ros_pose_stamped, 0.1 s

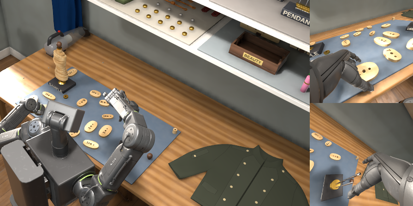R 441 55 309, 0 0 -100, 100 0 0, 61, tips 13 -11 103, 13 89 104, 5 37 62, -9 33 55, -18 32 50. L 255 435 21, 9 -49 -87, -98 -19 0, 51, tips 13 4 105, 13 -82 105, 5 -37 62, -8 -34 55, -18 -33 50. Base. Camera -364 -863 1596, 52 49 -70, 76 -64 11
right_pose: {position: {x: 0.4409, y: 0.0554, z: 0.3087}, orientation: {x: -0.708, y: -0.706, z: 0.001, w: 0.001}}
right_gripper: {position: 0.0608}
right_thumb: {thumb_x: 0.0127, thumb_y: -0.0106, thumb_z: 0.1032}
right_index: {index_x: 0.0129, index_y: 0.0888, index_z: 0.1039}
right_middle: {middle_x: 0.0047, middle_y: 0.0369, middle_z: 0.0621}
right_ring: {ring_x: -0.0086, ring_y: 0.0334, ring_z: 0.0555}
right_little: {little_x: -0.0184, little_y: 0.0323, little_z: 0.0503}
left_pose: {position: {x: 0.2551, y: 0.4353, z: 0.0212}, orientation: {x: 0.745, y: -0.615, z: 0.199, w: 0.164}}
left_gripper: {position: 0.0506}
left_thumb: {thumb_x: 0.0128, thumb_y: 0.0038, thumb_z: 0.1046}
left_index: {index_x: 0.0129, index_y: -0.0821, index_z: 0.1050}
left_middle: {middle_x: 0.0050, middle_y: -0.0368, middle_z: 0.0625}
left_ring: {ring_x: -0.0083, ring_y: -0.0336, ring_z: 0.0555}
left_little: {little_x: -0.0183, little_y: -0.0327, little_z: 0.0497}
base: {forward: 0.0000, left: 0.0000, turn_left: 0.000}

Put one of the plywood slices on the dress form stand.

right_pose: {position: {x: 0.4408, y: 0.0553, z: 0.3088}, orientation: {x: -0.708, y: -0.706, z: 0.000, w: 0.001}}
right_gripper: {position: 0.0606}
right_thumb: {thumb_x: 0.0125, thumb_y: -0.0103, thumb_z: 0.1033}
right_index: {index_x: 0.0128, index_y: 0.0889, index_z: 0.1042}
right_middle: {middle_x: 0.0047, middle_y: 0.0369, middle_z: 0.0620}
right_ring: {ring_x: -0.0086, ring_y: 0.0334, ring_z: 0.0553}
right_little: {little_x: -0.0182, little_y: 0.0323, little_z: 0.0503}
left_pose: {position: {x: 0.2553, y: 0.4348, z: 0.0188}, orientation: {x: 0.745, y: -0.615, z: 0.199, w: 0.164}}
left_gripper: {position: 0.0505}
left_thumb: {thumb_x: 0.0128, thumb_y: 0.0039, thumb_z: 0.1041}
left_index: {index_x: 0.0130, index_y: -0.0822, index_z: 0.1049}
left_middle: {middle_x: 0.0050, middle_y: -0.0369, middle_z: 0.0625}
left_ring: {ring_x: -0.0084, ring_y: -0.0337, ring_z: 0.0552}
left_little: {little_x: -0.0181, little_y: -0.0327, little_z: 0.0498}
